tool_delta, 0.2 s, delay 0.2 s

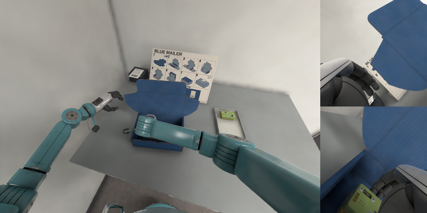R -53 589 363, 0 100 0, 12 0 99, 47, tips 15 13 125, 21 75 126, 4 76 126. L -217 492 462, 37 77 53, -43 64 -63, 36, tips 15 -21 124, 21 -73 125, 4 -73 125. Base. Head 0 48. Camera 645, 0 75 67, 100 0 0

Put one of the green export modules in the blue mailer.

R500500499500500500511t500494500i500508500m500508500 L500500500500500500501t500500500i500501500m500500500 B500500500
